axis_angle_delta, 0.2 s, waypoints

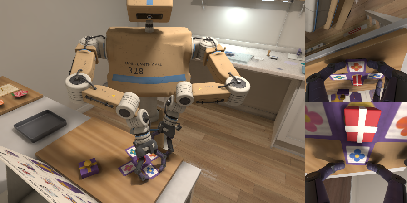R 465 16 896, 39 27 -88, -58 82 0, 49, tips 0 -34 132, 0 32 133. L 338 34 895, 24 -33 -91, 82 58 0, 49, tips 0 34 132, 0 -32 133. Base. Camera 969 -17 1530, -86 4 -51, 3 100 1

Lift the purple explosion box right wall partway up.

right position: -0.2 0.1 -0.3; rotation: 0.34 0.90 0.29 0.2; gripper: 4.1; thumb: 0.0 0.3 -0.1; index: 0.0 -0.3 0.0
left position: -0.1 0.0 -0.3; rotation: 0.02 1.00 -0.09 0.1; gripper: 4.1; thumb: 0.0 -0.2 -0.1; index: 0.0 0.5 -0.1
base: 0.0 0.0 0.0
